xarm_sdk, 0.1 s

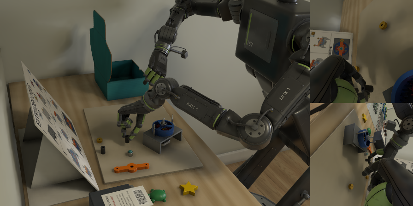R 426 -192 920, 54 -6 -84, 11 99 0, 57, tips 15 -2 124, 15 96 126, 6 43 74, -10 40 66, -21 39 59. L 562 16 855, 30 22 -93, -58 81 1, 2, tips 15 -35 124, 16 -60 126, 7 -44 69, -10 -40 61, -21 -39 55. Base. Camera 826 994 1529, -30 -83 -48, -95 32 5
right.set_servo_cartesian([425.9, -192.4, 920.2, 179.9, 32.7, 173.7])
right.set_gripper_position(505)
right.move_thumb(15.1, -2.5, 124.4)
right.move_index(15.3, 95.7, 125.7)
right.move_middle(6.1, 43.3, 74.1)
right.move_ring(-9.9, 40.4, 66.0)
right.move_little(-21.4, 39.4, 59.3)
left.set_servo_cartesian([561.7, 16.2, 854.9, 179.5, 21.9, -144.7])
left.set_gripper_position(18)
left.move_thumb(15.1, -34.8, 124.0)
left.move_index(15.9, -59.7, 125.7)
left.move_middle(6.5, -43.9, 68.9)
left.move_ring(-10.0, -39.9, 61.2)
left.move_little(-21.3, -39.4, 55.4)
base.move(0.0, 0.0, 0.0)

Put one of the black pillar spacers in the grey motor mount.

right.set_gripper_position(503)
right.move_thumb(15.1, -2.4, 124.4)
right.move_middle(6.1, 43.4, 73.8)
right.move_ring(-9.9, 40.4, 66.1)
right.move_little(-20.7, 39.6, 59.4)
left.set_servo_cartesian([544.3, 22.1, 885.7, 179.4, 21.9, -146.2])
left.set_gripper_position(0)
left.move_thumb(15.1, -40.0, 122.8)
left.move_index(16.6, -53.9, 124.1)
left.move_middle(6.5, -43.9, 65.9)
left.move_ring(-10.0, -40.9, 59.2)
left.move_little(-21.3, -40.4, 53.4)
